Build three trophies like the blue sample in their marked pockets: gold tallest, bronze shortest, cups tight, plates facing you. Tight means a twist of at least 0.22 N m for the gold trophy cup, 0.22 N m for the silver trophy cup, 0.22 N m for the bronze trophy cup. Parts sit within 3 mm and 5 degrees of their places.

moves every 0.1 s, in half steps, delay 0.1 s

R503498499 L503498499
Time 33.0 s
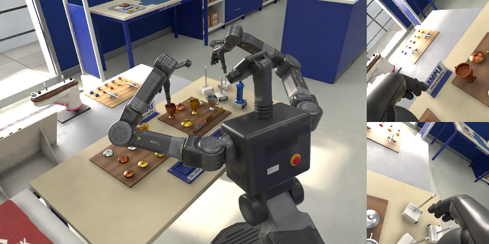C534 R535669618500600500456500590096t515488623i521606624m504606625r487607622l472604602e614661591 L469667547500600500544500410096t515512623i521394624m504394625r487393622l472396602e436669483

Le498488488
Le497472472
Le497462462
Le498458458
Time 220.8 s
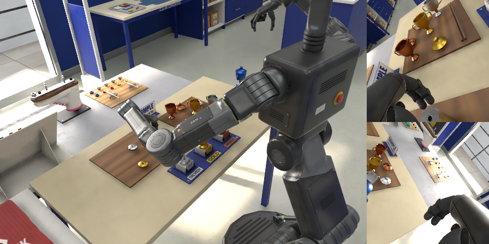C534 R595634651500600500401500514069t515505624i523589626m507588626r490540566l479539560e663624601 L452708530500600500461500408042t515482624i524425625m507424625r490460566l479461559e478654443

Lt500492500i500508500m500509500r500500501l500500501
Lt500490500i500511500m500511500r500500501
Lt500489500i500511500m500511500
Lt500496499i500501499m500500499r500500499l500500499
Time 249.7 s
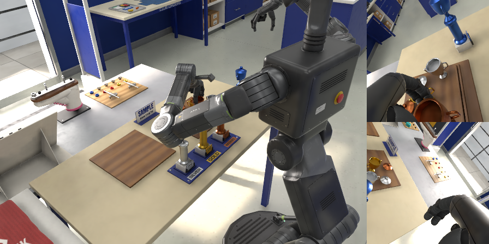C534 R595634651500600500401500514069t515505624i523589626m507588626r490540566l479539560e663624601 L509683563501600500470500405047t515484624i524422625m506422625r490457556l478458551e479656468

L592460428499492497500
L579472438501492498500
L556492455
L535504474498496499500
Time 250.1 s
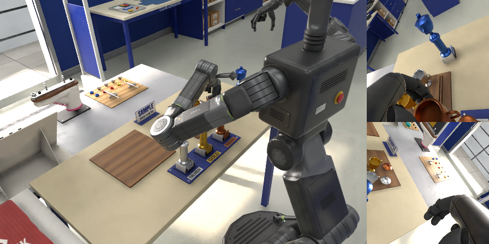C534 R595634651500600500401500514069t515505624i523589626m507588626r490540566l479539560e663624601 L527676548501600500476501403047t515484624i524422625m506422625r490457556l478458551e478656464

L514504488
hold
L499498497
hold
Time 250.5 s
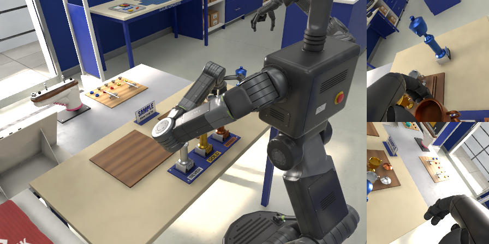C534 R595634652500600500401500514069t515505624i523589626m507588626r490540566l479539560e663624601 L532677545502600499478500402047t515484624i524422625m506422625r490457556l478458551e479657465

L500498496
L500500496501502503500
L500504496
L500506496501500503500
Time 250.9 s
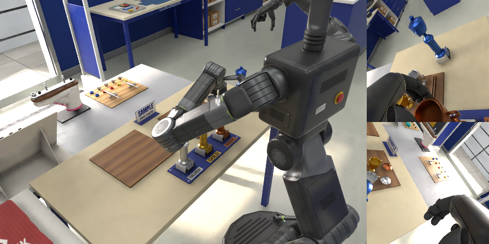C534 R595634651500600500401500514069t515505624i523589626m507588626r490540566l479539560e663624601 L532677545501600500477500403047t515484624i524422625m506422625r490457556l478458551e479657464

L497510497
L499510497
L500510496
L500508496
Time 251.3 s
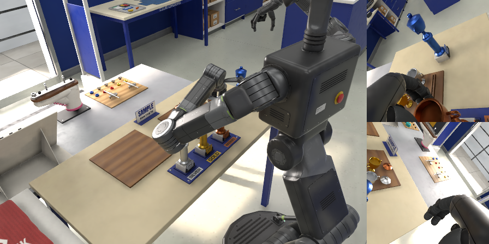C534 R595634652500600500401500514069t515505624i523589626m507588626r490540566l479539560e663624601 L532680545500600500478500403047t515484624i524422625m506422625r490457556l478458551e480658464

hold
L500498496
hold
hold
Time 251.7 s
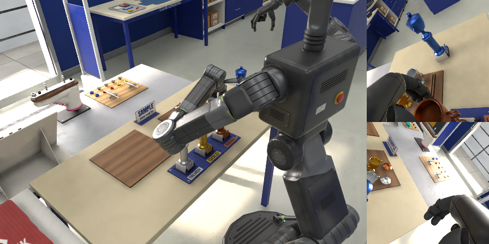C534 R595634652500600500401500514069t515505624i523589626m507588626r490540566l479539560e663624601 L532680545500600500478500403047t515484624i524422625m506422625r490457556l478458551e480659463

hold
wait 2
L499500497500546500500
L499500497500590500500
L496502498500610500500t501478496i499512499
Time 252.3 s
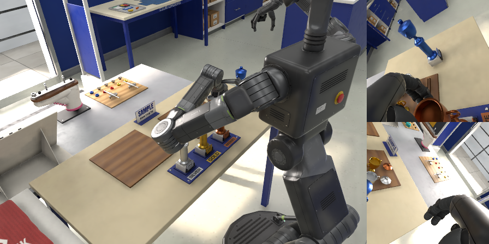C534 R595634651500600500401500514069t515505624i523589626m507588626r490540566l479539560e663624601 L532680545499600500458499409047t515484624i524422625m506422625r490457556l478458551e479657463

L496502498498614499500e495482543
L499502497498614499500
L499502497499616497500
L499502497501614498500
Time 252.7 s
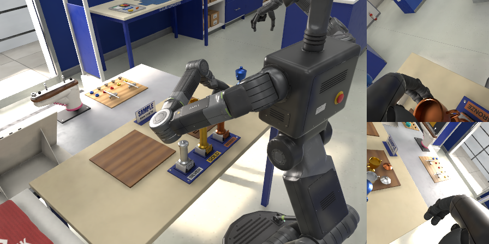C534 R595634652500600500401500514069t515505624i523589626m507588626r490540566l479539560e663624601 L532680545499600500406499467047t515483624i524421626m506422625r490457556l478458551e477652470

L499502497500614500500
L499502497500614500500e526470596
L501502498499616502500e517434597
L501500498499616502500e513404592
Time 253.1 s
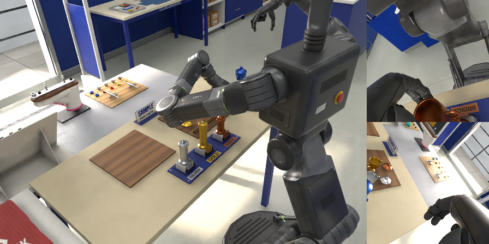C534 R595634652500600500401500514069t515505624i523589626m507588626r490540566l479539560e663624601 L532680545500600501411500545047t515483624i524421626m506422625r490457556l478458551e482649489

L499500497499616502500e517390588
L499500497498616499500e529388584
L499500497499614502500e537386572
L498502499499614502500e543396562
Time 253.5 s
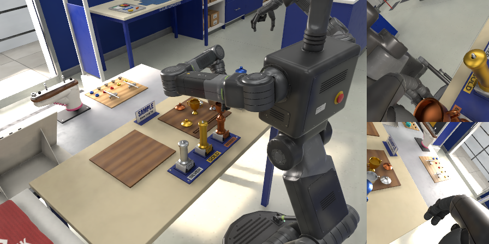C534 R595634652500600500401500514069t515505624i523589626m507588626r490540566l479539560e663624601 L532680545500600500473500596047t515483624i524421626m506422625r490457556l478458551e485628506

L499502497499606502500t501484497i498510498m500507499e542426549
L499500497498568499500t500494500i499503500m500502500
L499496497t500501500i500499500m500499500
L497490497500504500500t500501500i501499500m500499500
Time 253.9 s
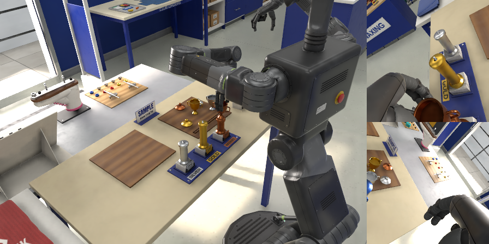C534 R595634651500600500401500514069t515505624i523589626m507588626r490540566l479539560e663624601 L532680545500600500532500595048t515484624i523421626m506421625r490457556l478458551e492612515

L500480496502492501500t500501500i501498500m500498500e502484501
L502474496502452501500t500502500i500498500m500498500e489488489
L502472496500408500500t500506500i500495500m500495500r500501501l500501501e474498474
L500480496498384499500t500508500i500494500m500493500r500500503e460506457
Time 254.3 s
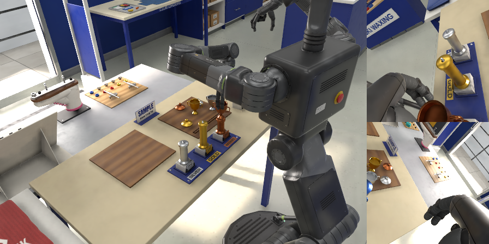C534 R595634652500600500401500514069t515505624i523589626m507588626r490540566l479539560e663624601 L532677545500600501511500599054t515487624i524418626m506418625r490457556l478459551e491610515

L497488497500380500500t500506500m500496500r500501505l501502505e454506445
L497494497500378500500t500502500r500503505l501501504e450506435
L499496497501378498500r500502506
L502496496501378498500i499500500r500500503l500500502e444500407
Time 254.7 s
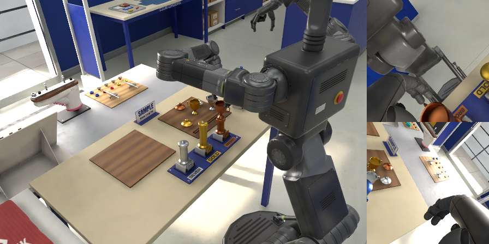C534 R595634652500600500401500514069t515505624i523589626m507588626r490540566l479539560e663624601 L532675545499600499432500574065t515493624i524413626m506413625r490459561l478461555e482611504

L500498496501378498500r500499503
L499498497503378499500r500500502l500500502e459486402
L499500497503382499500
L502498496503396499500l501500502e480466424
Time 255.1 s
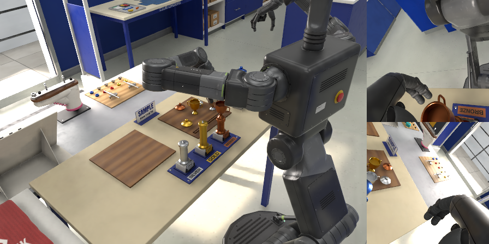C534 R595634651500600500401500514069t515505624i523589626m507588626r490540566l479539560e663624601 L531675545499600499400499496065t515493624i523413626m506413625r490459565l478461557e472610485

L503498497503414497500
L501502498501424498500e502440470
L501506498501432498500r500500501l500500501
L501508498500440500500e507454494
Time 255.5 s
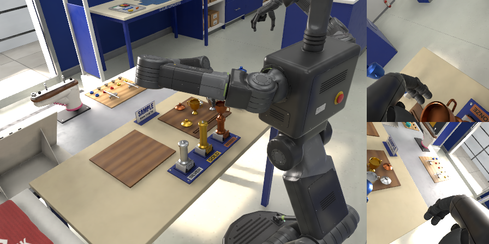C534 R595634651500600500401500514069t515505624i523589626m507588626r490540566l479539560e663624601 L531675545500600499420499439065t515493624i523413626m506413625r490459566l479461559e470601473

L502510494500446500500e498494490
L502510496500446500500e488536486
L499512497503454499500t500496500i500503500m500504500e487556486
L498512499503472499500t500490500i500508500m500510500e493544495
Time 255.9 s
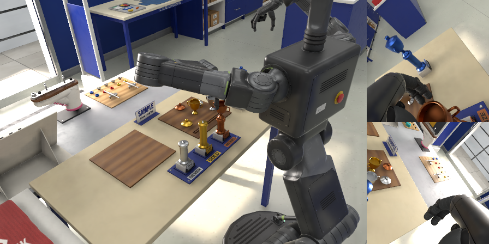C534 R595634652500600500401500514069t515505624i523589626m507588626r490540566l479539560e663624601 L532678545500600499449499414065t515493624i523413626m506414625r490459566l479461559e470599472

L498510499t500489500i500511500m500512500
L501506498t500489500i500511500m500512500
Lt501500500i500501500m500501500
Lt501490499i500502499m500503499r500500498l500500499
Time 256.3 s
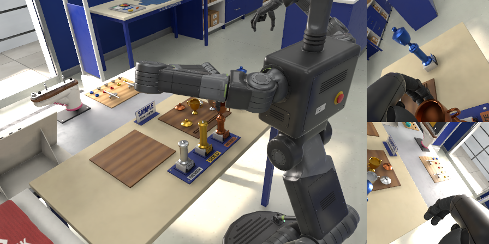C534 R595634651500600500401500514069t515505624i523589626m507588626r490540566l479539560e663624601 L532680545501600500456500410049t515486625i524422626m506423626r490459566l479461559e469605471

L500502496500508500500t501481497i499505499m500506498r500500497l501500497
L500500496500528500500t502477495i499508498m500509497e508466512
L499500497500546500500t501479496m500510497r500500497l501499497
L498500499499552502500t501478496i499512499m500513497r500500497l500500498
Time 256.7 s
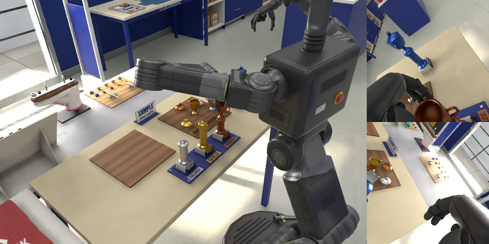C534 R595634651500600500401500514069t515505624i523589626m507588626r490540566l479539560e663624601 L532680545500600500445500416047t515483624i523422625m506422625r490459564l479461557e469602471

L500498500500554500500i499512499r500500497l500500498
L499500497500560500500r500500497l500500498
L499500497500568500500e497548518
L499500497500572500500r500499497l500499498
